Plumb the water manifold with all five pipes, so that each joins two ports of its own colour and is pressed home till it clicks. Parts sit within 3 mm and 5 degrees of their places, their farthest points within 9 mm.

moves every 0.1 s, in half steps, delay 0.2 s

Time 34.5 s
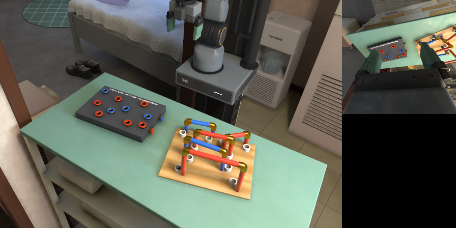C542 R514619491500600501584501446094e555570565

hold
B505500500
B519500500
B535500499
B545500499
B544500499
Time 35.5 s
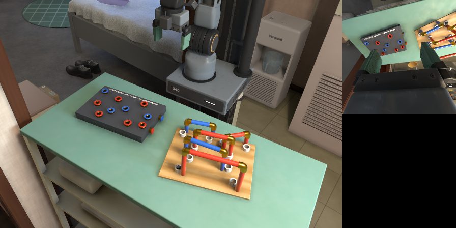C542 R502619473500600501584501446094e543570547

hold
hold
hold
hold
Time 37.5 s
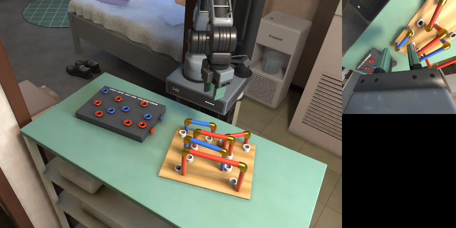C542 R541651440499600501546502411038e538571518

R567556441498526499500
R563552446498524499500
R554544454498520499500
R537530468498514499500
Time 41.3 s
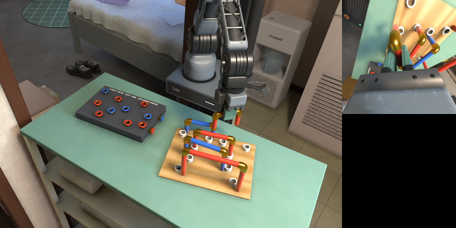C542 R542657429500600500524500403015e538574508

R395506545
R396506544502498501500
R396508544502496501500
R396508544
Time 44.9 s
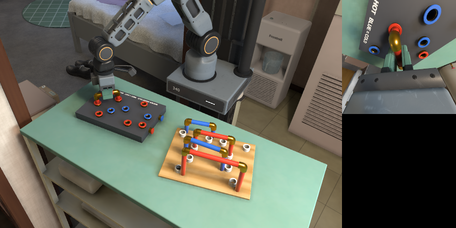C542 R443675473498600499533500406015e503581512

hold
hold
hold
hold
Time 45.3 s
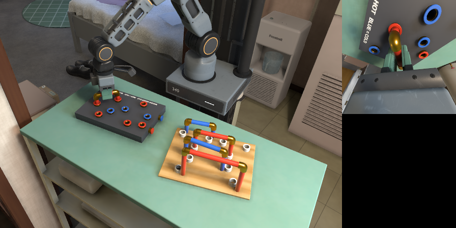C542 R443675473498600499533500406015e504581513

R500502500
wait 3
R500500500
R500498500
hold
hold
R500498500501502498515
hold
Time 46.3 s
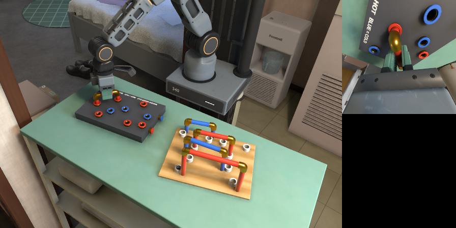C542 R443675473498600499533500406015e504580512

hold
hold
R500500500
hold
hold
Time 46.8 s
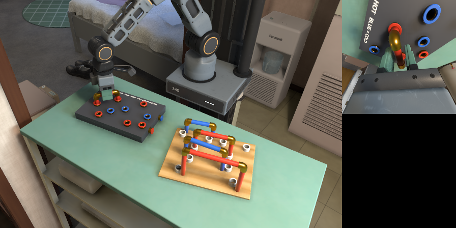C542 R443675473498600500533500406030e504581512

hold
R500484500
R501466498
R515444494
R534438487500502500508
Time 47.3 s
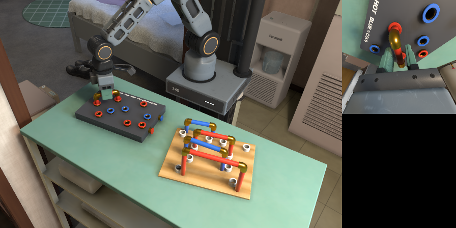C542 R442673473498600500532500405030e504580513

R560456474498510499500
R583484465498518499500
R596502460501522498500
R601504459501520498500
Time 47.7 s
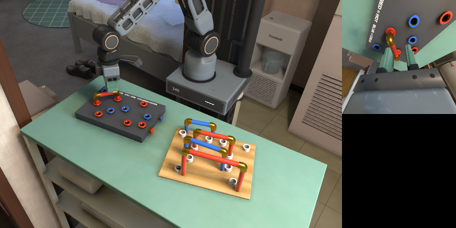C542 R451663469499600499528500404030e511576515

R603504458501520498500
R603504458498520499500
R603504458498520499500
R603504458500520497500
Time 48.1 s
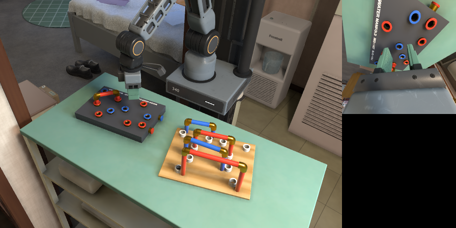C542 R472664460499600500513501401038e520573516

R603504458501520498500
R603506458501518498500
R603506458500518497500
R603506458500520497500
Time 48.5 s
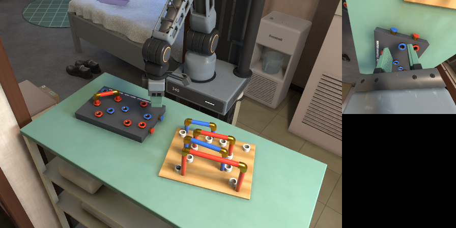C542 R493665451499600501499501400038e527572516

R604504456500520497500
R603504458498520499500
R594504461498518499500
R582504467501516498500
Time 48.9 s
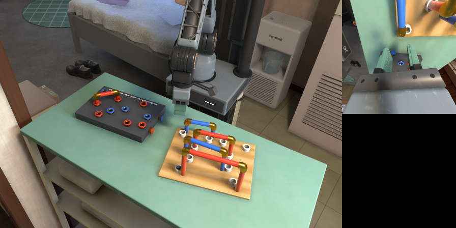C542 R514665442500600501485501401038e531573513

R557504475501510498500
R534502484498506499500
R514500493
R505500497
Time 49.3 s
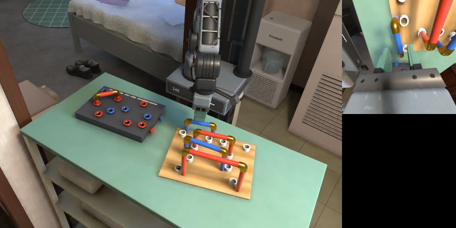C542 R529666436499600501476501403038e535574508

R501500498501500498500
R500500500
hold
R499502502
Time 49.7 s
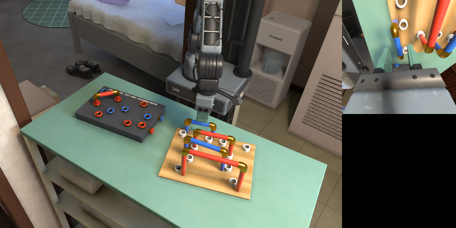C542 R530666435500600501475501403038e536574508

R495516503
R491532505500500500490
R491544505
R495548503
R497540503499498502500
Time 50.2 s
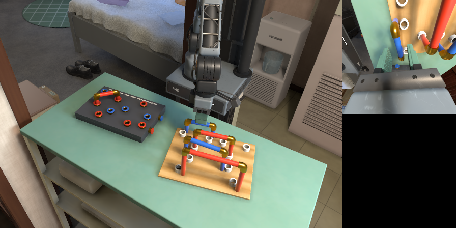C542 R529671436500600501475501403038e535575506

R499526502
R500512500
hold
hold
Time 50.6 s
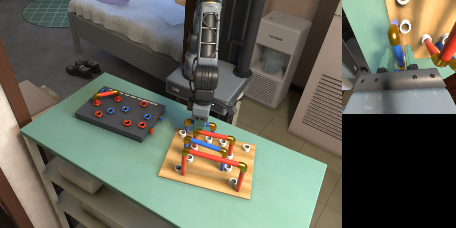C542 R528677436500600500476500403028e535576503

R502500501500500500472
hold
R500500500
hold
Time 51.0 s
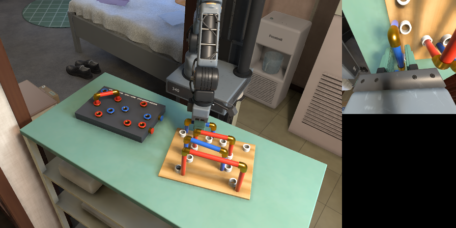C542 R529678436500600500476500403028e535576503

hold
hold
hold
hold
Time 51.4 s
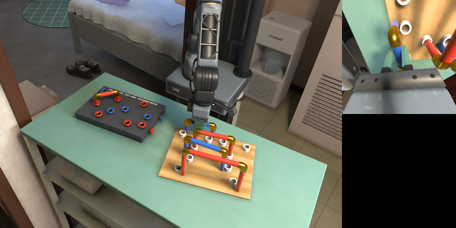C542 R528678436500600500476500403014e535576503

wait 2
R500484500
R497464500
R485436506
R465422510500502500500
R434440520501506498500
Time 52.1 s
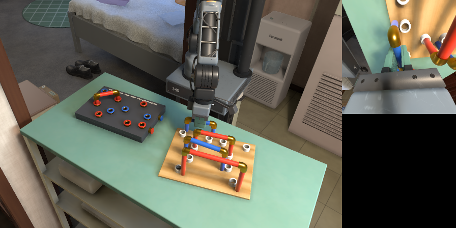C542 R528673436500600500476500403014e535575507

R409470528501512498500
R394492534503514500500
R391498537502512501500
R391500537502510501500
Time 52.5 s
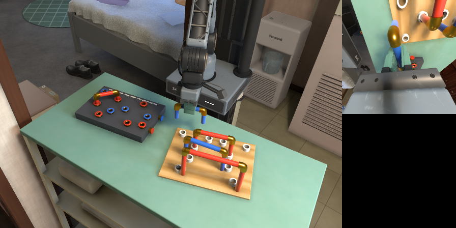C542 R514663441501600500470501405014e531573513

R393500536502510501500
R391500534502512501500
R391502534500512500500
R399502534500510500500
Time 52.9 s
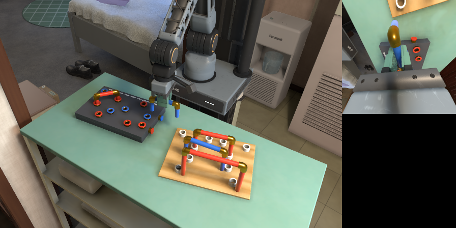C542 R494663448501600501464502407014e527573514

R415506528502508501500
R446512518502506501500
R475520508
R494516501
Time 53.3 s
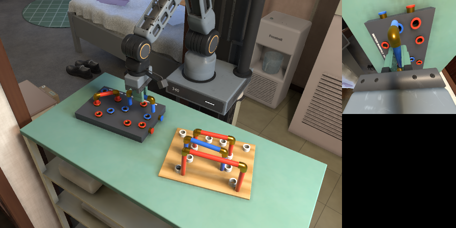C542 R473663456502600502457502410014e519575513

hold
hold
hold
R500510500497498503500
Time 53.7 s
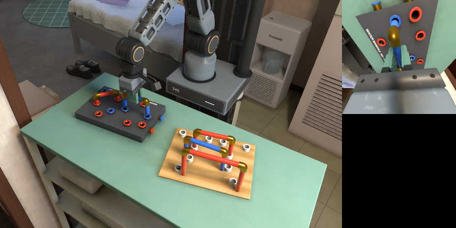C542 R471666456502600502456502410014e518575512

R502522501496498505500
R502530501497498503500
R500534500
R500536500
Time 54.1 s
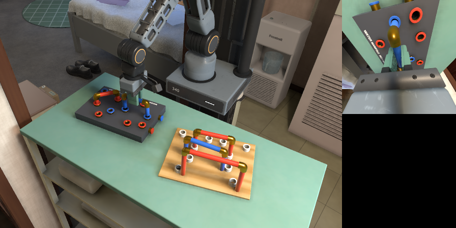C542 R472670456499600500457500410014e518575511

R500536500
R500532500
R500530500
R500540500
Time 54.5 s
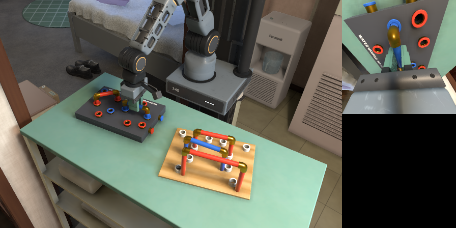C542 R471675456500600500457500410014e516577509

R500546500
R500548500
R497502495501500498500
R497504495500500500500
